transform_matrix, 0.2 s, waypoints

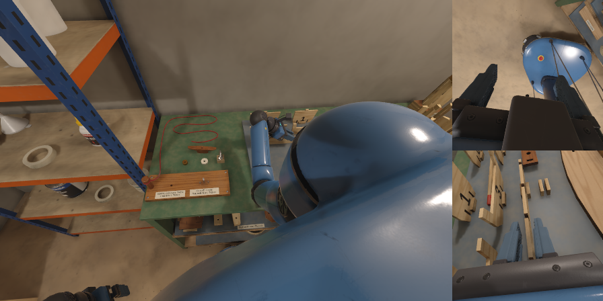R 344 -654 960, -45 -69 -57, -84 55 0, 22. L 270 281 874, 0 0 -100, 0 -100 0, 94. Base. Head -38 53. Camera 89 -46 1602, 47 -37 -80, -62 -79 0
right matrix: -0.314 -0.836 -0.450 0.344 -0.476 0.549 -0.687 -0.654 0.821 -0.002 -0.571 0.960; gripper: 0.022
left matrix: 1.000 0.001 0.001 0.270 0.001 -1.000 0.000 0.281 0.001 0.000 -1.000 0.874; gripper: 0.094
base: 0.000 0.000 0.000
head: -0.663 0.924

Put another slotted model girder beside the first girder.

right matrix: -0.315 -0.836 -0.449 0.344 -0.477 0.548 -0.687 -0.654 0.821 -0.002 -0.571 0.960; gripper: 0.000
